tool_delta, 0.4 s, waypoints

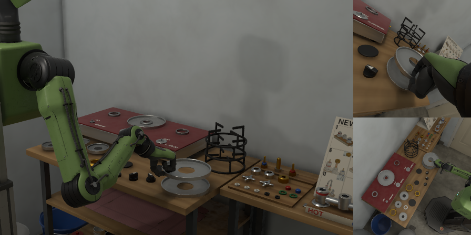R -22 692 1509, 17 98 9, 86 -19 48, 0, tips 18 39 106, 19 53 108, 6 44 64, -10 41 57. Base. Camera 1559, 1 30 95, 100 -2 0

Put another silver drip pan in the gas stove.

R504510455500499506501t505528474i507472473m500501498r500502498
